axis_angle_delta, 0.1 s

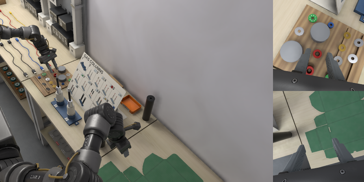R 485 -370 331, 26 0 -97, 0 -100 0, 64. L 532 502 65, 17 -47 -86, -94 -34 0, 36. Camera 117 -787 1255, 48 51 -72, 80 -58 13

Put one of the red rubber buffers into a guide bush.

right position: 0.0 0.0 0.0
left position: 0.0 0.0 -0.6; rotation: 0.98 -0.14 0.14 0.2
